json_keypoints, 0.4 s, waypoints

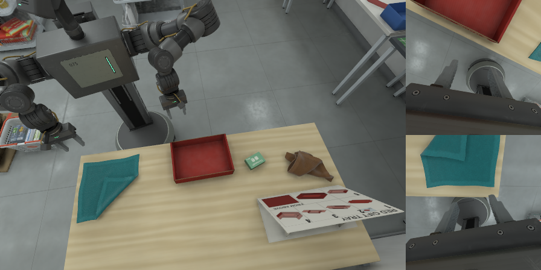R 439 -183 221, 13 2 -99, 0 -100 -2, 60. L 453 298 221, 14 0 -99, -1 -100 0, 60. Base. Camera 978 242 995, -43 15 -89, 37 93 -2
{"right": {"points": [422.9, -184.4, 340.3, 438.5, -142.6, 221.9, 438.6, -222.6, 220.7]}, "left": {"points": [436.1, 297.7, 340.1, 452.1, 258.0, 221.1, 453.2, 337.9, 221.4]}, "base": [0.0, 0.0, 0.000]}

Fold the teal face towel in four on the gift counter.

{"right": {"points": [421.5, -183.2, 339.8, 437.4, -141.4, 221.4, 437.4, -221.5, 220.2]}, "left": {"points": [436.1, 298.1, 339.7, 452.4, 258.4, 220.7, 453.1, 338.3, 221.0]}, "base": [0.0, 0.0, -0.151]}
